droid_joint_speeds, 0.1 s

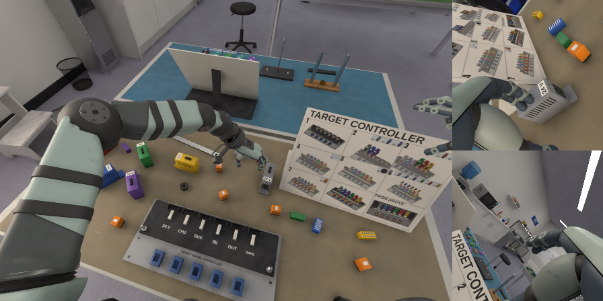R joints 147 116 77 119 59 -13 -94, 422 -423 1180, 61 22 -76, 71 26 65, 81, tips 13 -11 103, 20 89 104, 5 90 105, -9 34 56. L joints 103 6 55 77 20 -29 -96, 495 -80 928, 1 -1 -100, 10 99 0, 56, tips 13 -5 104, 20 -73 106, 5 -74 105, -9 -34 56. Torso joints 768. Base. Head 0 53. Camera 128 -3 1493, 61 0 -80, 0 -100 0

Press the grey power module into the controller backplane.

[0.00, 0.00, -0.01, -0.02, 0.00, -0.01, -0.02, 0.00, 0.000, 0.000, 0.000, 0.000, 0.000, 0.000, 0.000, 0.000, 0.000, 0.000, 0.000, 0.000, -0.10, -0.41, -0.02, -0.43, -0.04, -0.26, -0.07, 0.30, 0.000, 0.000, 0.000, 0.000, 0.000, 0.000, 0.000, 0.000, 0.000, 0.000, 0.000, 0.000, 0.000, 0.000, 0.000, 0.00, 0.00, 0.00]
